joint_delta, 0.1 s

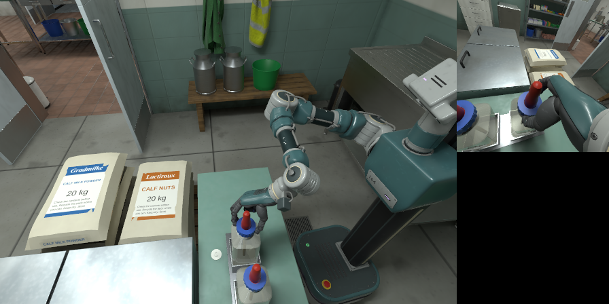R joints 105 22 -94 103 61 -91 128, 586 45 248, 26 31 -91, 78 -63 1, 51, tips 15 14 124, 24 80 125, 6 79 125, -10 42 57, -22 41 51. Torso joints 596. Camera 699 354 890, -14 -69 -71, -97 22 -2

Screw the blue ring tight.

R514386480389563337709485t501518498i499491499m500491498r499501499l501500501
